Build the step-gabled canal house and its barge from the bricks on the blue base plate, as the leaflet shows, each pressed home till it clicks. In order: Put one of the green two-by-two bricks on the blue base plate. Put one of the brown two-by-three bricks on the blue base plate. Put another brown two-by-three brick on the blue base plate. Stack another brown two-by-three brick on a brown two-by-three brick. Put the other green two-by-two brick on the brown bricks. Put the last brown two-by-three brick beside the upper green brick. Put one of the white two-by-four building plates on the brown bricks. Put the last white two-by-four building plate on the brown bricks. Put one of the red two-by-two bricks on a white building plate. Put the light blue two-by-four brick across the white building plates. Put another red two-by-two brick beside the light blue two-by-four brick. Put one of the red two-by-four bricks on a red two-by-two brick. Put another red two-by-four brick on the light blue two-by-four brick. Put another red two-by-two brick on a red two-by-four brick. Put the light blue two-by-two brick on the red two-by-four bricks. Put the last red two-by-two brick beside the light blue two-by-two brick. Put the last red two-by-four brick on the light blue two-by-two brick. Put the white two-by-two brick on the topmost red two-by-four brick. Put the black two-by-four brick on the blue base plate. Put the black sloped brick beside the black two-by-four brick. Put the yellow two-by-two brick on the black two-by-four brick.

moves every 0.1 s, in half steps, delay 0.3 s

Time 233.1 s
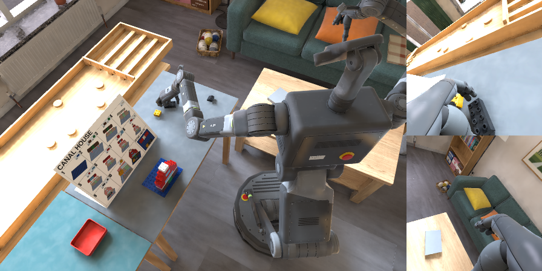C558 R640696498500600500494500600096t515488623i521606624m504606625r487607622l472604602e710682451 L445795485500600500600500509076t515499624i523408626m506408625r490460566l478461559e490747410

L500494500
hold
L500496498
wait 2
L502498500t500494500i500505500m500506500
L502500500t500488500i500510500m500511500
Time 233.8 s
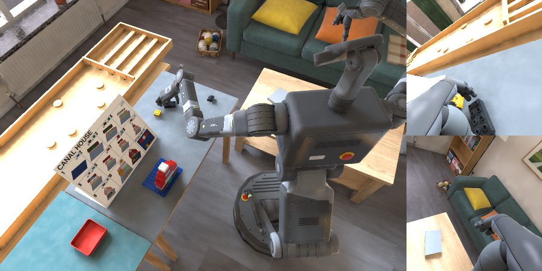C558 R640696498500600500494500600096t515488623i521606624m504606625r487607622l472604602e710682451 L445795485500600500600500509076t515499624i523408626m506408625r490460566l478461559e490747410

Lt500488500i500511500m500511500
L500498498t500495500i500504500m500505500
Lt500494500i500502500
L501494496t501476497i499510499m500511498r500500498l501500498
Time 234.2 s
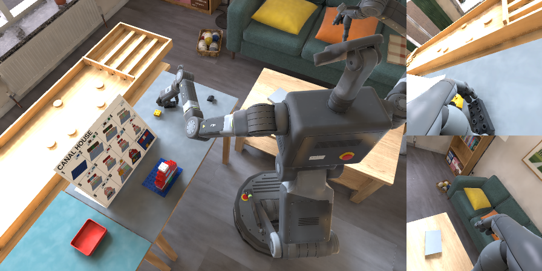C558 R640696498500600500494500600096t515488623i521606624m504606625r487607622l472604602e710682451 L445795485500600500600500509062t515492624i523415626m506415625r490460566l478461559e490747410

L501474492500502500500t503460491i499518498m499519496r500500497
L501452482500508500500t504455488i499522497m499522494l501500497
L496436455500522500500t504455487i498523496m499524493r500500497
L493436426500538500500t504458488m499523494r500500497l501500498
L493446408500552500500t503462490i498520497m499521495l500500498e453474364
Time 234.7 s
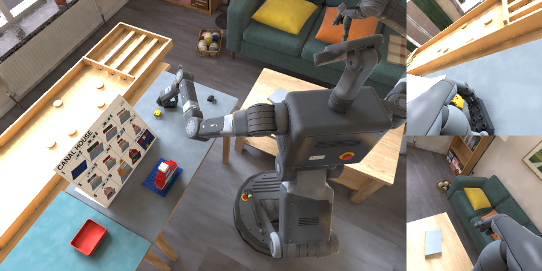C558 R640696498500600500494500600096t515488623i521606624m504606625r487607622l472604602e710682451 L445794485500600500600500508058t515489624i523416625m507416625r490460564l479461558e489747409

L494460402500560498500t502467493i499517498m500517496r500500497l500500498e480490360
L494472402500562498500t501473495i500514498m500514497l500500498e503500365
L493480406500562500500t501479497i500511499m500512498r500499497l500499498e511492370
L493486410500562500500t500483498i500509499m500510498l500499498e514480379
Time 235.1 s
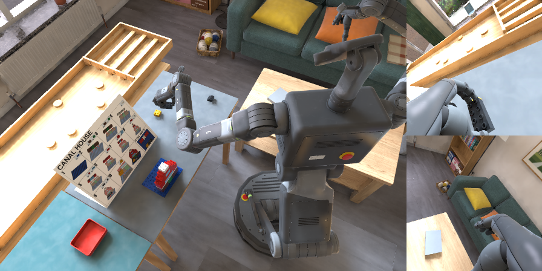C558 R640696498500600500494500600096t515488623i521606624m504606625r487607622l472604602e710682451 L443782472500600500599500485057t515489624i523417625m506417625r491460561l479461555e481743390

L493490412500560500500t500485499i500507500m500508499l500499498
L492494414500560500500t500484499m500509499r499499499
L492496414500562500500t501477497i499510499m500511498l500499499
L492496416498560500500t502467494i499515499m500516497r499499499
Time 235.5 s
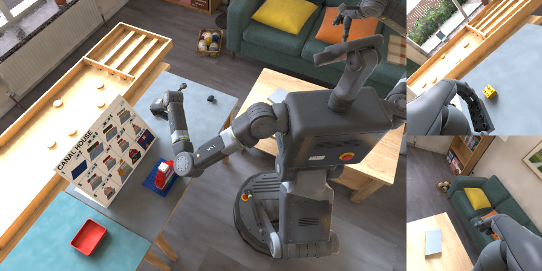C558 R640696498500600500494500600096t515488623i521606624m504606625r487607622l472604602e710682451 L442778453500600500582500443058t515490624i523417625m506417625r491459558l479460553e482741363

L494498416498560500500t503462491i499518497m499519495r500499499
L494500418500562500500t503462491i499518498
L494502414502562500500r500499499
L494502414500562500500t503465492i498517498m499518496
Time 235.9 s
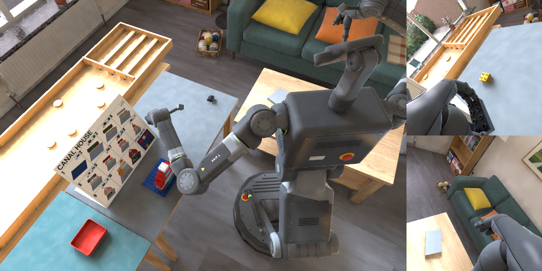C558 R640696497500600500494500600096t515488623i521606624m504606625r487607622l472604602e710682451 L440777435501600500551499414058t515490624i524417625m507417625r490459557l478459551e487735344

L495506412500562500500t502468493i499516498m500517496
L493508410500564500500t502472495i499514499m500515497
L491514406500562500500t502476497i499512499m500513498r500499500e501510506
L494524404498560500500t502479497i499510499m499511498e498512512
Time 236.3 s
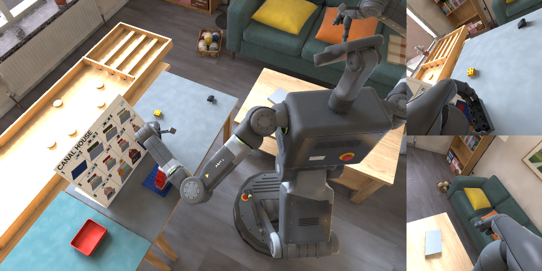C558 R640696497500600500494500600096t515488623i521606624m504606625r487607622l472604602e710682451 L438778417500600500511500401057t515489624i524417625m506417625r490458556l478459551e490731336

L495538408498554500500t501480498i499509499e492502511
L496544433498540500500t501480498m500510498
L500544462498522500500t501475496i499512499m500513497
L500536486498510502500t502469495i499514499m500515497
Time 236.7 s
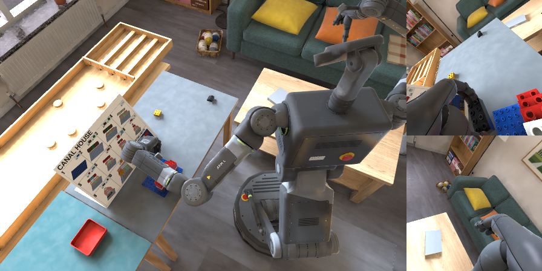C558 R640696497500600500494500600096t515488623i521606624m504606625r487607622l472604602e710682451 L436781397500600501468501405058t515490624i523417625m506417625r490457556l478459551e491732336

L501522496t502466493i499515498m500516496
L502508502i499516498
L502500502498500500500
hold
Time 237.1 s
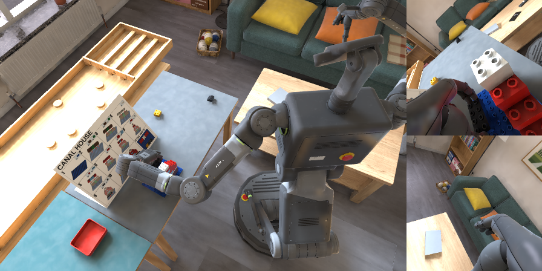C558 R640696497500600500494500600096t515488623i521606624m504606625r487607622l472604602e710682451 L436790387500600501450501413058t515490624i523417625m506417625r490457556l478459551e489732338

L502498502t502469494i499515499m499516497
Lt502471495i499513499m499514497
Lt501474496i499512499m499513498
L502498502t501475497i499512499
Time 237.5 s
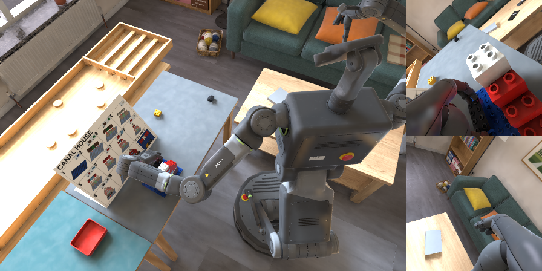C558 R640696497500600500494500600096t515488623i521606624m504606625r487607622l472604602e710682451 L436791387500600500450500413057t515490624i524417625m507417625r490457556l478459551e489733338

L501498504t501476497i499511499m500512498
hold
Lt501474496i499512499m500513497
L502498502t502470495i499514499m499515497
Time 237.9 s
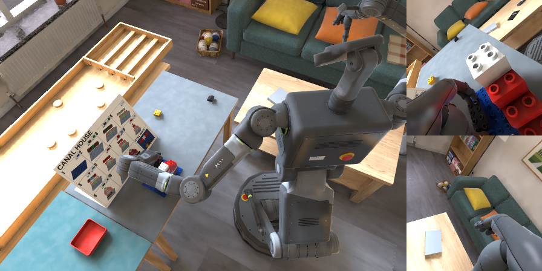C558 R640696497500600500494500600096t515488623i521606624m504606625r487607622l472604602e710682451 L436791387500600500450500413058t515490624i523417626m506417625r490457556l478459551e489733338

Lt502468494i499515498
L503500505m499516496
L503500508497498504500
L503502508
hold
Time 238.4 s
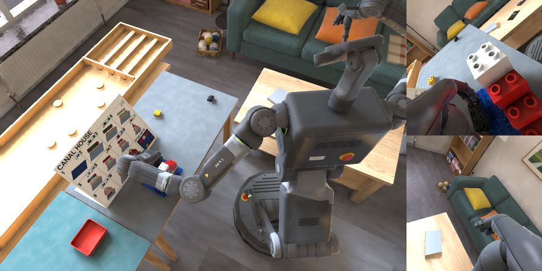C558 R640696497500600500494500600096t515488623i521606624m504606625r487607622l472604602e710682451 L436791388500600500450500413058t515490625i523417626m506417625r490457556l478459551e489733339

L502502502t502469494i499513498m500514497
L502504502t501470494
L502504502
Lt501471495i499512499
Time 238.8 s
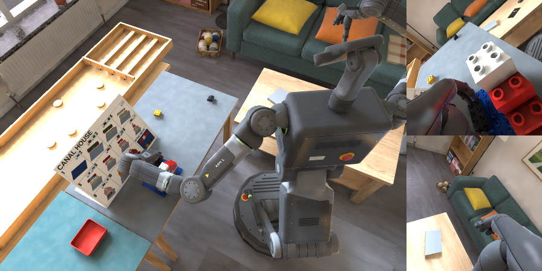C558 R640696497500600500494500600096t515488623i521606624m504606625r487607622l472604602e710682451 L436792389498600499451498413057t515490625i523418625m506418625r490457556l478459551e490733338

hold
Lt501473496m500513498
Lt501474496i500511499m500512498
Lt501487499i500506500m500506499
L502498502t499500500i499500500m500501500
Lt500501500i500499500m500499500
Lt500501500i500498500m500499500
L502494502t500501500i500498500m500498500
L502488502t500502500i500497500m500497500
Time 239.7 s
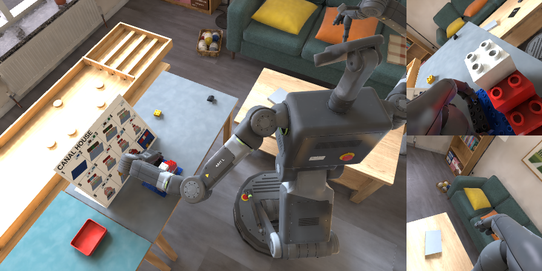C558 R640696497500600500494500600096t515488623i521606624m504606625r487607622l472604602e710682451 L436793389498600499451498413061t515493624i523416625m507417625r490457556l478459551e490733339

L502482502t500505500i500495500m500494500r500502503l500501501
L504478503t500503500i500497500m500496500r500501503l501502505
L504480503t500501500r500502507l500501504
L504488503l500501503
L502494502r500500504l500500502
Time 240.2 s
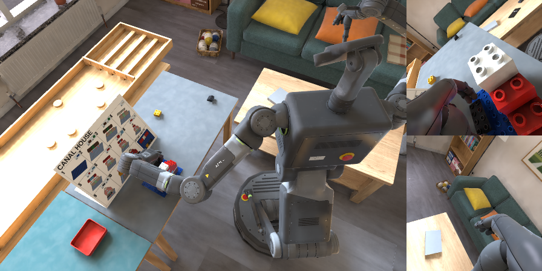C558 R640696497500600500494500600096t515488623i521606624m504606625r487607622l472604602e710682451 L436791389498600499451498413067t515495624i523413625m507413625r490457557l478459551e490733338

Lr500500502
Lt500499500r500500502l500500502
hold
Lt500497500i500503500m500503500r500501502l501501503
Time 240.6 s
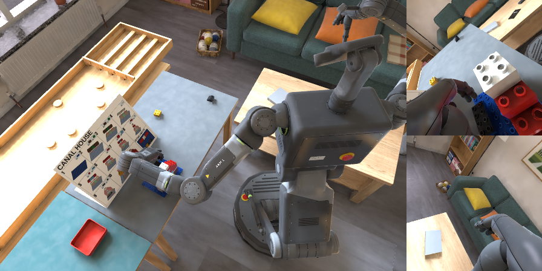C558 R640696497500600500494500600096t515488623i521606624m504606625r487607622l472604602e710682451 L436789389498600499451498413070t515496624i523412625m507411625r490459563l478460556e490732337

L502500502t500492500i500509500m500508500
Lt500488500i500512500m500512500
Lt500488500i500512500m500512500
Lt500489500i500512500m500512500
Lt500490500i500512500m500512500
Lt500491500i500512500m500512500
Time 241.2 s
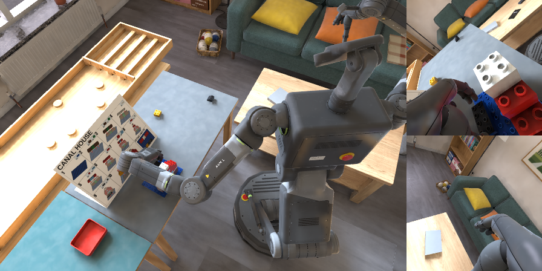C558 R640696497500600500494500600096t515488623i521606624m504606625r487607622l472604602e710682451 L436789389498600499451498413055t515489624i523419625m507418625r490460566l479461560e490732337

Lt500490500i500512500m500512500
Lt500490500i500505500m500505500
Lt500491500i500504500m500505500
L502500502t501491497i499506498m499506498r500500499l500499499
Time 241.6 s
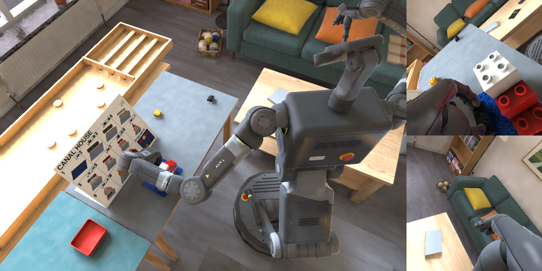C558 R640696497500600500494500600096t515488623i521606624m504606625r487607622l472604602e710682451 L436789389498600499451498413028t515476624i523434625m507433625r490460566l479461560e490732337

L502502502t500499500i500502500m500503500r499500500l500499500
L502508502t500495499i500503499m500503499
L500516500t501486495i499506498m500506497r500499498l500500498
L500524500t500501500i500499500m500499500r501500500l500501500
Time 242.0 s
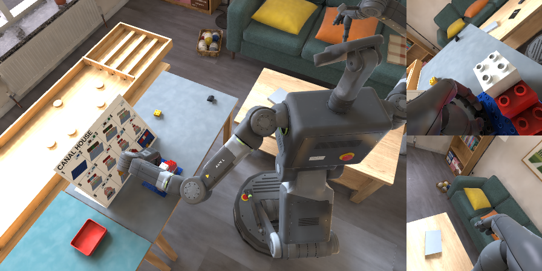C558 R640696497500600500494500600096t515488623i521606624m504606625r487607622l472604602e710682451 L436789389498600499451498413009t515465624i523441625m506441625r490460566l479461559e490732338

L500534500t500502501i501498501m500497501
L496540497498500502500i501495502r500500501l500500501
L495538495
L493532493t501498499i500495502m500497502r499500499
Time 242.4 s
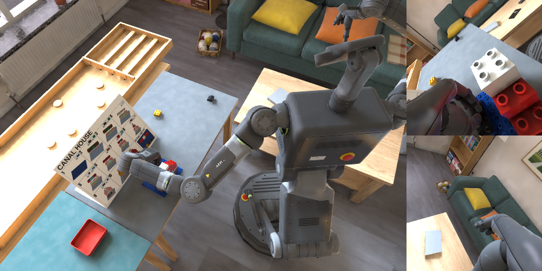C558 R640696497500600500494500600096t515488623i521606624m504606625r487607622l472604602e710682451 L436790390499600500451499413000t515457621i523445624m506447623r490459565l479461558e490733338

L495512493t501494498i500497502m500499502r500500497l501500497
L495490493t501495498i500497502m500498502
L497488495r500500497l501499497
Lt499507502i501496501m500495502r500500502l500500502
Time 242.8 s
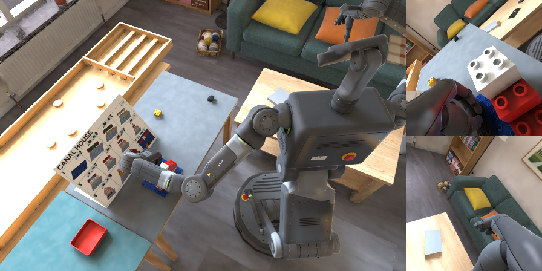C558 R641696497499600500494500600096t515488623i521606624m504606625r487607622l472604602e710682452 L437791390498600500450499413000t515462624i523448622m506447622r490460566l478461559e489734339

L506494501i501497501m500496502r500500502l500500502
Ll500501502
Lr500500502l500500502
L500496502t500504501i500497500m500497500
